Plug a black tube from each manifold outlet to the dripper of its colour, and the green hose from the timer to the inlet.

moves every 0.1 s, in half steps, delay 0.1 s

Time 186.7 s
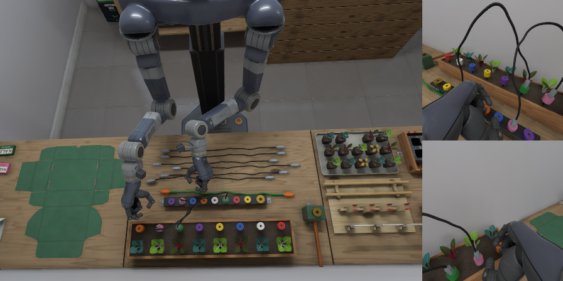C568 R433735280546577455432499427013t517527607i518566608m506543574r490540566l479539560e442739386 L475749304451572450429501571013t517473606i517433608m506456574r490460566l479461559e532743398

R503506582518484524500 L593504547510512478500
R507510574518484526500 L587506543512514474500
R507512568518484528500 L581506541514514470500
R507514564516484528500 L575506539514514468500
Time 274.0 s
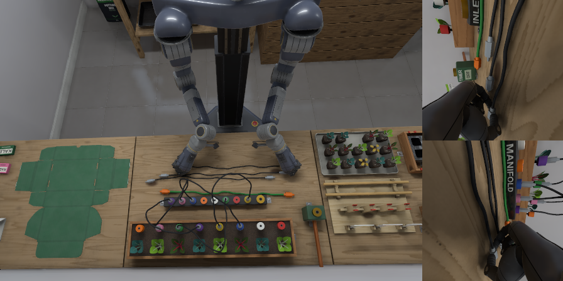C568 R450781335427568510493507400003t518534606i518559607m507544564r491541557l479541552e461746429 L585780331573569504499495600003t518466606i518442608m507456563r490459557l478459552e573746429

R500476502500502490500i502488494r499501499 L498476502500500510500i502509495r500499499
R502466500498502484500t501510494i502490495r500501499l500501499 L496466502500500516500t500495497i501506497r500499499
R506464502498502478500t500506496i501494497r500501499 L496466502500498522500t500497498i501504498
R506466502498502474500t500504497i501495498r500501499 L496466500500498528500r500499500
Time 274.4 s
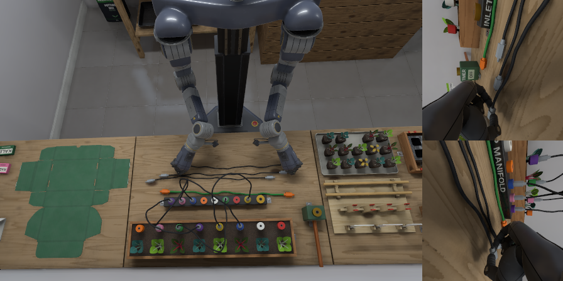C568 R451776335436576510493507401003t518534606i518559607m507545563r490542556l478542551e462746429 L584775331564576505499495600003t518466606i518442608m507455563r490458556l478458551e573746429

R506468500498502470500 L494466500500498530500
R506470500498502470500 L494470500500498530500m500500501
R506474500498502472500 L492474502500498528500
R506478502498502476500 L494478502500498524500
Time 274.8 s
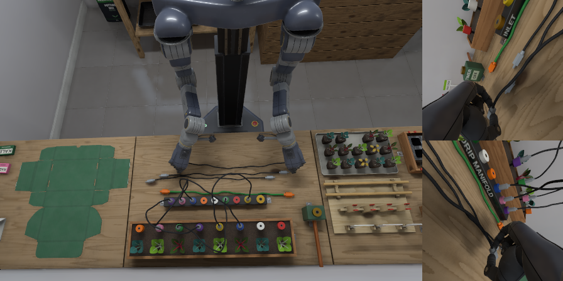C568 R452771334452587510493508401003t518534606i518559608m507545563r490543555l478542551e463746428 L583769331548588505499495600003t518466606i519442608m507455563r490458556l478458551e572747427

R504482502498502480500 L496482502500498520500
R502490500498500488500
L500498502500500504500
R500500502
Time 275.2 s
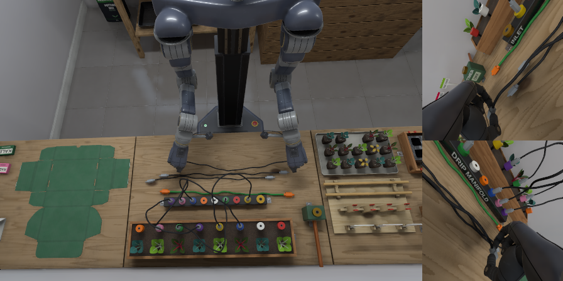C568 R454768334463592509494507400003t518534606i518559608m507545563r490543555l478542551e464747427 L582767331537593505499495600003t518466606i519442608m507455564r490458556l478458551e571747425

hold
hold
hold
hold
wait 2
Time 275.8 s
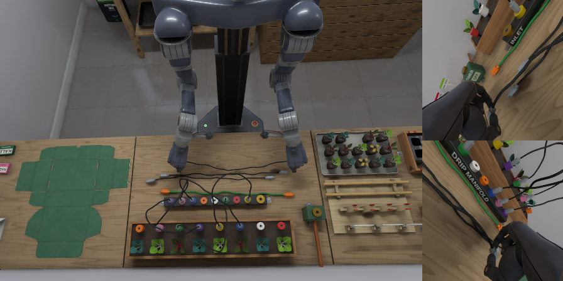C568 R454768334463592509494507400003t518534606i518559608m507545563r490543555l478542551e464747427 L582767331537593505499495600003t518466606i519442608m507455564r490458556l478458551e571747425

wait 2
R490492498498502490500 L478496498498496510500
R478484494494504480500 L454492493496494520500
R470478490492506472500 L434488491494492526500
R466476488492506468500 L424488491494490532500
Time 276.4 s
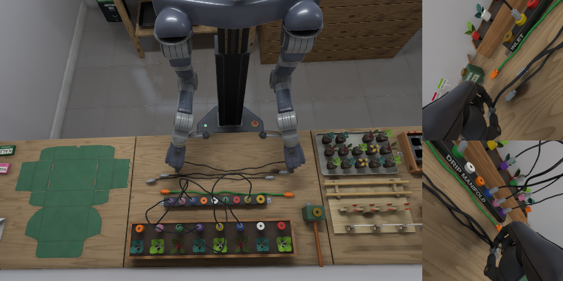C568 R451766333473596507492505400003t518534606i518559608m507545563r490543555l478542551e466747425 L575766330528596504497497600003t518466606i519442608m507455564r490458556l478458551e571747423

R462472486490506466500 L418486489492490534500
R462472486490508464500 L418488487492488534500
R462472486490510464500 L418488487492488534500
R462472486490510466500 L418488489492488534500
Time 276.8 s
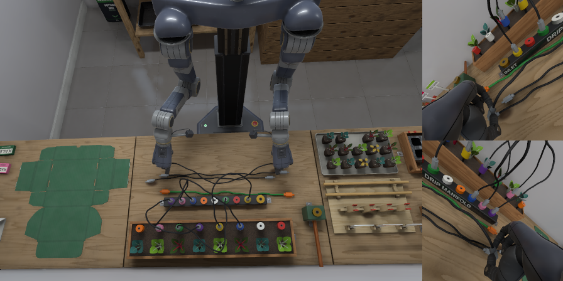C568 R445761330496600503488502401003t518534606i518559608m507545563r490543555l478542551e467747419 L558764327506600500490500599003t518466606i519442608m507455564r490458556l478458551e572747421

R464474486490510468500 L420488489490486534500
R464474486488512468500 L418488487490484534500
R464476486488516468500 L420488487490482534500
R466476484490518468500 L422488487490480532500
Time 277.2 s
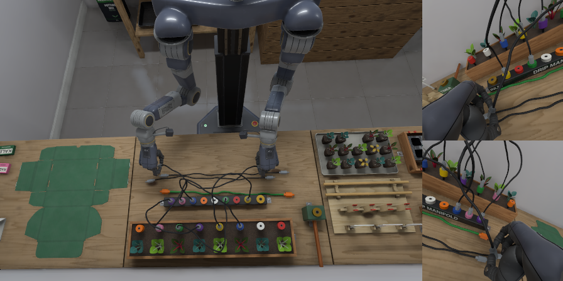C568 R438755326521598494480498402003t518534606i518559608m507545563r490543555l478542551e466747409 L539761324480598493479503598003t518466606i519442608m507455564r490458556l478458551e572748418

R466476484490520470500 L424490487490480530500
R466476482488522472500 L424490485490478528500
R470476478488522474500 L424490485490476528500
R470476472490524476500 L426488483488474528500
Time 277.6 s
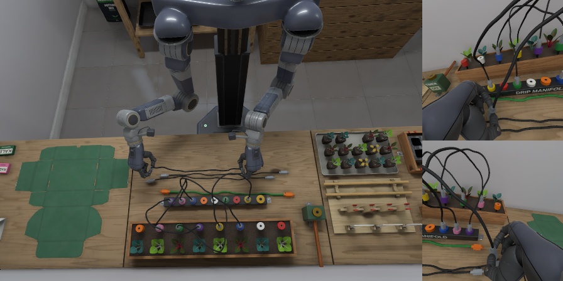C568 R431750321541589482465497406003t518534606i518559608m507545563r490543555l478542551e463746401 L521759320461590481464504593003t518466606i519442608m507455564r490458556l478458551e572748414

R473474458490526476500 L428488477488474526500
R475474444488528478500 L426486471488474524500
R479474426488528482500 L430486465490472520500
R483474412488528486500t500505497 L436484461490472516500
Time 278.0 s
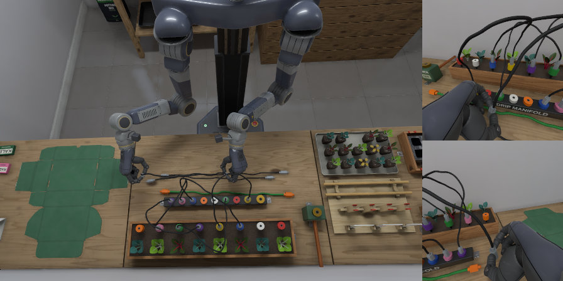C568 R424744309552577464445498416003t518534606i518559608m507545563r490543555l478542551e461744392 L501755313449578463444503583003t518466606i519442608m507455564r490458556l478458551e566746402

R487476404490526490500 L447484457490474512500
R493480400492524494500t500507497i501493497 L454486459492478510500
R499486398492522498500t500508496i501492496 L462492460494480506500
R501494398492520500500t501509495i502491495 L467500458496480504500
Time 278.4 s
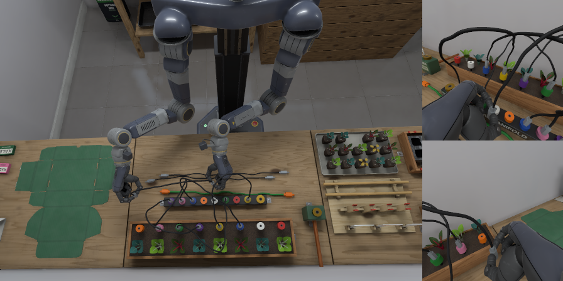C568 R421739286550570449430498428003t517534606i518559608m507545563r490543555l478542551e460740381 L489752303451571449430502571003t518466606i519442608m507455564r490458556l478458551e556741390

R503510406494516500500t501511494i502490494 L467516458496482504500
R507526418496514500500t501512494i502489494 L470530460496486504500
R509534444496510500500 L480536470496492502500t501497498i500505497m500500499
R510534468t501513494i502488494 L488534482t501495498i501506497
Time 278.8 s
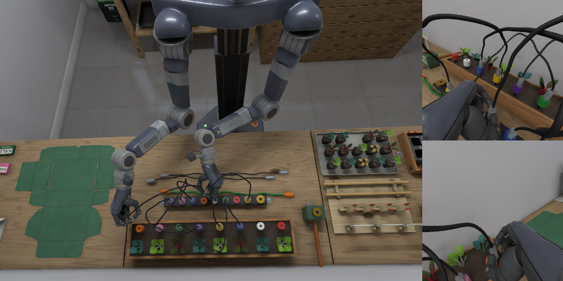C568 R421742266545567441423496436003t517534606i518559608m507545563r490543555l478542551e461736374 L482757293456568441421502562003t518466606i519442608m507455564r490458556l478458551e547736383

R508522490500502502500 L496520494t501496498i501505498r499499499
Rt501509496i502491496 Lt500497498i501504498
Rt501505497i501494497 L502498502
R502498502i501495497
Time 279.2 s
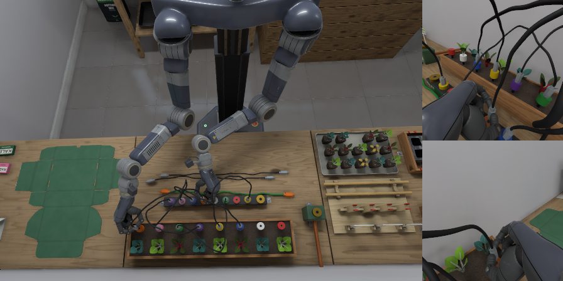C568 R422746263544567440422496438003t517534606i518559608m507545563r490543555l478542551e461736374 L481761291456567441421502561003t518467606i519442608m507455563r490457556l478458551e547735382

Rt501504498
Ri501495498
Rt500505498
hold
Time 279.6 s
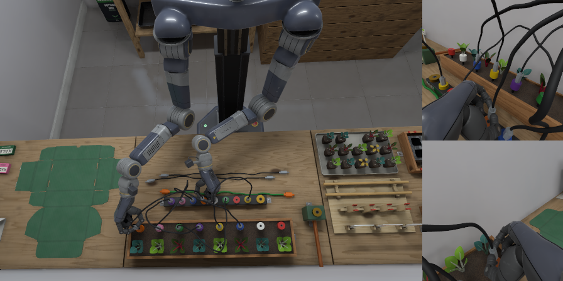C568 R422747263544567441422496438003t518534606i518559608m507545563r490543555l478542551e461736374 L481761291456568441421502562003t518467606i519442608m507455563r489457556l478458551e547735382

hold
R502504502504500498500 L504506500502498494500
R502510500508500496500 L506512500504498490500
R502512500 L504512500
